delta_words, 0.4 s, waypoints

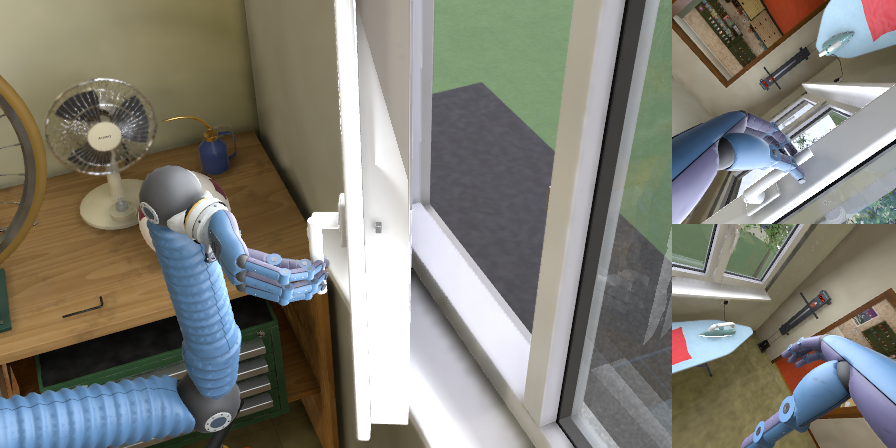R -459 548 333, 0 100 0, 70 0 -71, 116, tips 15 -27 139, 23 111 142, 6 111 142, -11 111 137. L -63 773 878, 98 17 -5, 5 0 100, 19, tips 15 -24 145, 23 -58 142, 6 -57 143, -10 -58 138. Camera 2275, -3 62 78, 100 5 0

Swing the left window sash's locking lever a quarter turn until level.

R right 0 tipaway 0 L right 1 up 1 away 6 tipaway 5 close 19t501476499i498512496m500508496r500505498
